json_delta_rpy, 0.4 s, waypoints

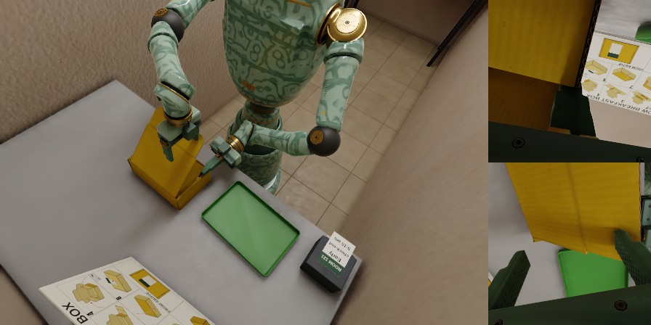R 542 55 240, 1 -1 -100, -100 0 -1, 90. L 499 95 92, 97 -13 -20, 13 99 0, 0. Base. Camera 833 430 876, -48 -27 -84, -61 79 9

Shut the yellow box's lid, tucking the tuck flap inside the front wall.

{"right": {"position": {"x": -16.2, "y": -0.2, "z": -47.8}, "rotation": {"roll": 0.3, "pitch": -0.1, "yaw": 0.0}}, "left": {"position": {"x": -1.0, "y": 1.2, "z": -12.9}, "rotation": {"roll": 0.3, "pitch": 2.3, "yaw": 0.1}}, "base": {"forward": 0.2, "left": 0.0, "turn_left": 0.0}}
